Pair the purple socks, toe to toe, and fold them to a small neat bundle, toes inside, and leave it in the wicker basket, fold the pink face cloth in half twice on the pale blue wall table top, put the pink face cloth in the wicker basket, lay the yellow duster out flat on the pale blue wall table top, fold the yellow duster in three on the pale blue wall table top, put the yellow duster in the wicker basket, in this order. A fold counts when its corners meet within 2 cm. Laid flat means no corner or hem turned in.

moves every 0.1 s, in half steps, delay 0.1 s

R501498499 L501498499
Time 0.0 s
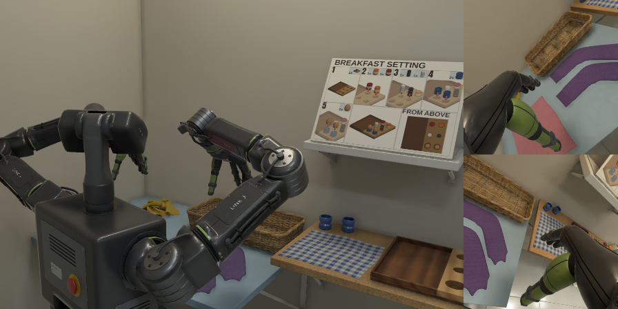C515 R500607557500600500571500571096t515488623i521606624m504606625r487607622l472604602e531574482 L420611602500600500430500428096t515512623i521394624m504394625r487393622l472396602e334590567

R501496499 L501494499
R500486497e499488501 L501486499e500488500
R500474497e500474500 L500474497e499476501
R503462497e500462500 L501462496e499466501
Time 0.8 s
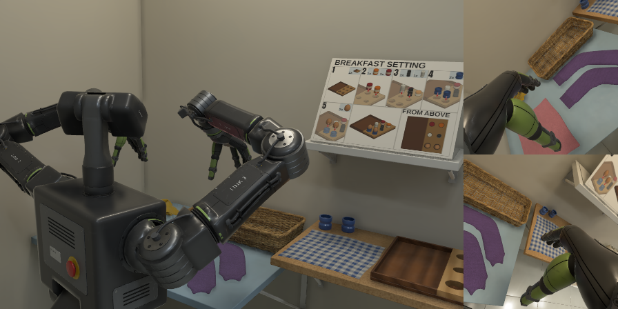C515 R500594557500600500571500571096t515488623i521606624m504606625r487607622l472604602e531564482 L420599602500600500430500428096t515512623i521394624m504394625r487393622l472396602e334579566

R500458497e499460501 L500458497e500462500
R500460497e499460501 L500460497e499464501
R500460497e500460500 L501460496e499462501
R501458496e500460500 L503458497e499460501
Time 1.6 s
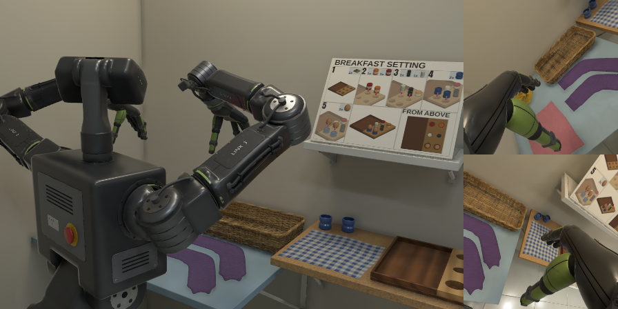C515 R500575558500600500571500571096t515488623i521606624m504606625r487607622l472604602e530543482 L420580602500600500430500428096t515512623i521394624m504394625r487393622l472396602e334559566

R500458497e499458501 L501456496e499460501
R501458496e499460501 L501456496e500460500
R501464496e501464501 L500462497e499466501
R501472496e503466503 L500472497e497474503
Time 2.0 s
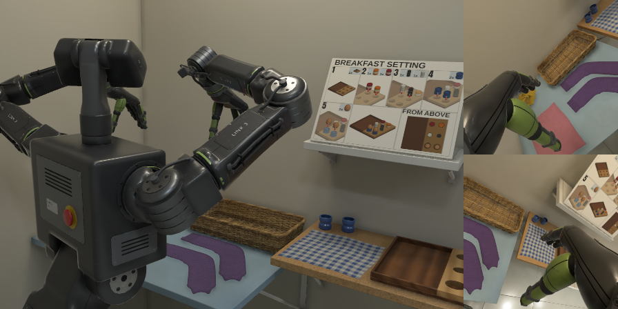C515 R500567557500600500571500571096t515488623i521606624m504606625r487607622l472604602e531535482 L420571603500600500430500428096t515512623i521394624m504394625r487393622l472396602e334550566

R500484497 L501486496
hold
hold
L498494496
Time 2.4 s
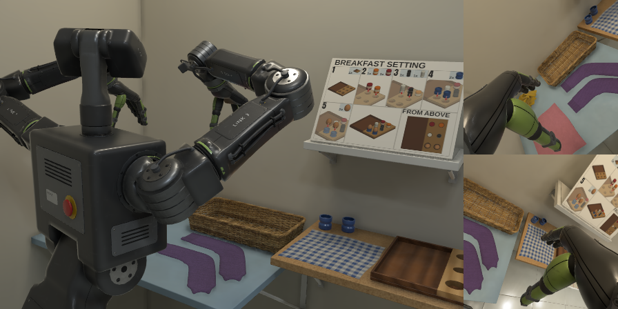C515 R500565558500600500571500571096t515488623i521606624m504606625r487607622l472604602e531532482 L420570603500600500430500429096t515512623i521394624m504394625r487393622l472396602e334548567

hold
hold
R500498497
R494502497500500506500
R486508498502498513500
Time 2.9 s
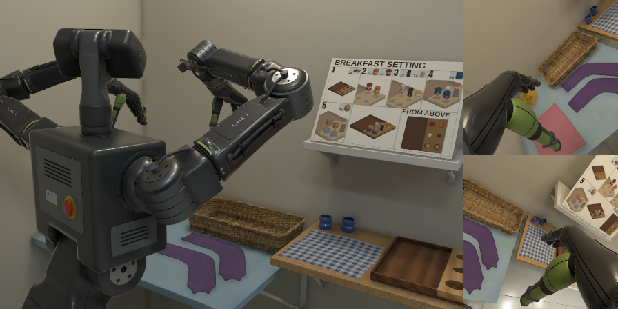C515 R500565558500600500571500571096t515488623i521606624m504606625r487607622l472604602e531532482 L420570602500600500430500428096t515512623i521394624m504394625r487393622l472396602e334548566

R476514500502498521500e510512498
R467518500503498532500e513514498
R457520499503498541500e517522499
R446520497502500548500e520530499
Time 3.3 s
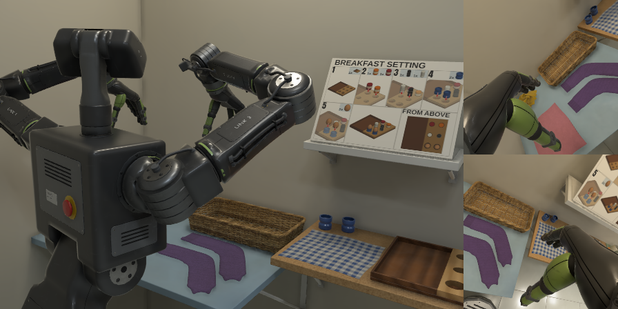C515 R494568558484599502569510572096t515488623i521606624m504606625r487607622l472604602e533535482 L420570602500600500430500428096t515512623i521394624m504394625r487393622l472396602e334548566

R436518496501502558500e521536498
R429508492500504568500e524540495
R426496489498508577500e527544492
R427482488494512584500e527550492
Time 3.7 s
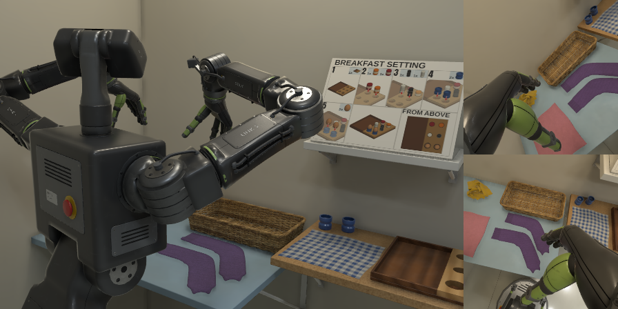C515 R479572559444583504559537571096t515488623i521606624m504606625r487607622l472604602e538543481 L420570602500600500430500429096t515512623i521394624m504394625r487393622l472396602e334548567

R431464486487516591500e528558490
R441446487483520598500e526558486
R458432489478522604500e526560480
R483420492470524610500e525568479
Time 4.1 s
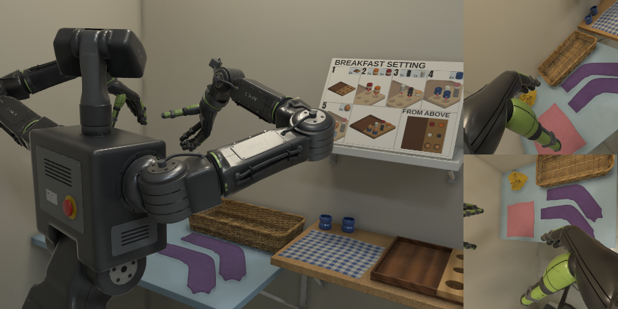C515 R462563557405530510529573562096t515488623i521606624m504606625r487607622l472604602e544554478 L420570602500600500430500428096t515512623i521394624m504394625r487393622l472396602e334548566

R511412499461528614500e523572475
R540416509456528617500e519574474
R570426518452528618500e517572467
R599444525445528620500e515568460
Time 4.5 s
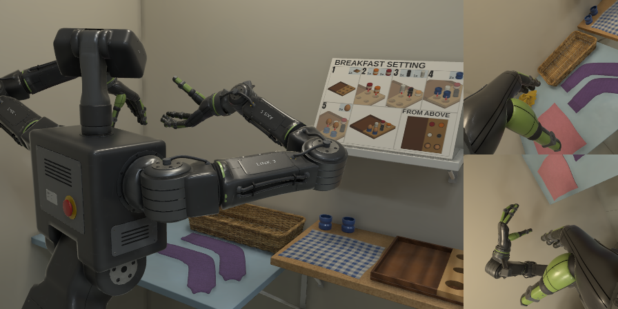C515 R464542559418454532467586540096t515488623i521606624m504606625r487607622l472604602e549569472 L420570602500600500430500429096t515512623i521394624m504394625r487393622l472396602e334548567

R622470530442528620500
R637502531439528620500
R646538527439526620500
R644572520439526617500
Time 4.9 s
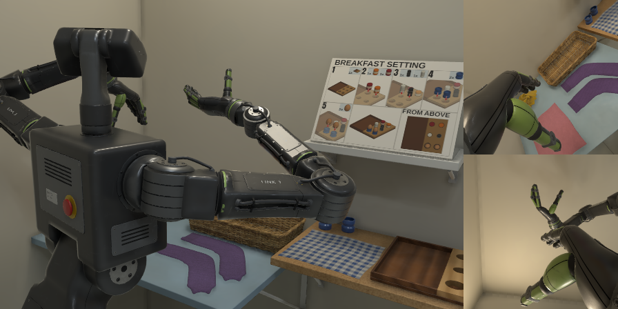C515 R496536568498434575409531526096t515488623i521606624m504606625r487607622l472604602e551586460 L420570602500600500430500428096t515512623i521394624m504394625r487393622l472396602e334548567

R635602512439528615500
R619626497440528610500
R598644481443530605500e491550454
R579654467442530599500e489546452
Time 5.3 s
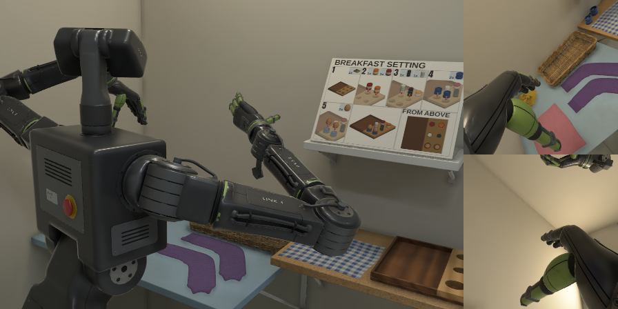C515 R524559570547486587414472542096t515488623i521606624m504606625r487607622l472604602e550594452 L420570602500600500430500429096t515512623i521394624m504394625r487393622l472396602e334548567

R557656452443530592500e489536452
R535650438446532583500e489528455
R517642428448532575500e490522458
R503630422449530567500e490518461
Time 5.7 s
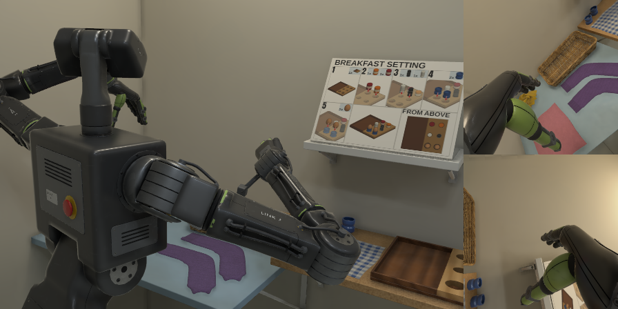C515 R537601557548563561465450579096t515488623i521606624m504606625r487607622l472604602e547604439 L420570602500600500430500428096t515512623i521394624m504394625r487393622l472396602e334549567

R495614420452528559500e488514465
R484598420457526550500e489514468
R481580423461524543500e490508475
R478566429463520534500e493504478
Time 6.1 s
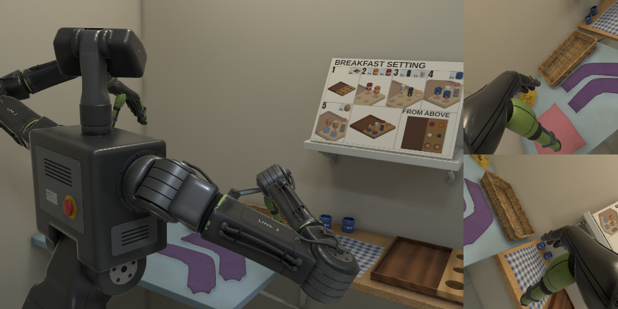C515 R535624540525592530498469595096t515488623i521606624m504606625r487607622l472604602e545606432 L420570602500600500430500428096t515512623i521394624m504394625r487393622l472396602e334548567

R480550439469518528500e495502482
R482538448474514522500e495502487
R486526462481510515500e498502490
R490514475488506510500e498502496
